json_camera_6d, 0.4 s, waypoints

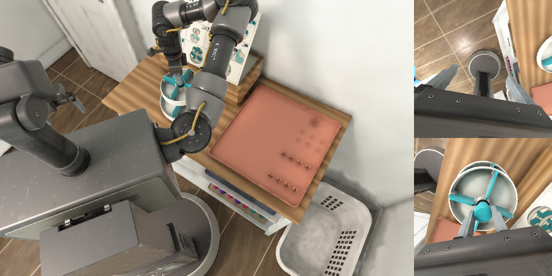R -116 -251 1023, 6 45 89, -11 -88 45, 36. L -488 -80 849, 6 45 89, 93 -34 11, 110. Base. Camera 1003, -6 -45 -89
{"right": {"position": [-0.116, -0.251, 1.023], "rotation": [-0.992, 0.125, 0.005, -0.110, -0.884, 0.455], "gripper": 0.036}, "left": {"position": [-0.488, -0.080, 0.849], "rotation": [-0.353, -0.825, 0.441, 0.934, -0.341, 0.110], "gripper": 0.110}, "base": [0.000, 0.000, 0.000]}

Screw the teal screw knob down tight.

{"right": {"position": [-0.116, -0.252, 1.023], "rotation": [-0.727, -0.591, 0.350, 0.684, -0.668, 0.293], "gripper": 0.026}, "left": {"position": [-0.488, -0.080, 0.850], "rotation": [-0.353, -0.825, 0.442, 0.934, -0.341, 0.110], "gripper": 0.110}, "base": [0.000, 0.000, 0.000]}
